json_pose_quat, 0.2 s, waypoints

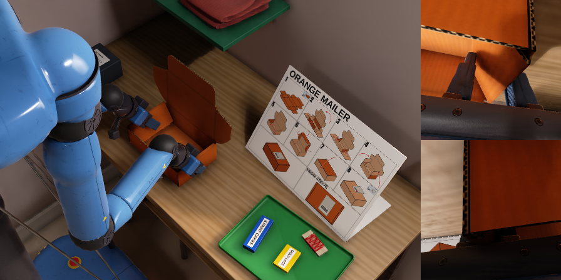R 456 -118 25, 52 1 -86, -1 100 0, 13. L 452 97 54, 53 -2 -85, -2 100 -3, 39. Base. Camera -181 -870 1381, 42 46 -78, 74 -68 0
{"right": {"position": [0.456, -0.118, 0.025], "rotation": [0.267, -0.007, 0.964, 0.001], "gripper": 0.013}, "left": {"position": [0.452, 0.097, 0.054], "rotation": [0.277, -0.013, 0.961, -0.013], "gripper": 0.039}, "base": [0.000, 0.000, 0.000]}

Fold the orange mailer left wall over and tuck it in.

{"right": {"position": [0.457, -0.118, 0.024], "rotation": [0.276, -0.006, 0.961, 0.000], "gripper": 0.009}, "left": {"position": [0.453, 0.097, 0.042], "rotation": [0.276, -0.005, 0.961, 0.017], "gripper": 0.033}}
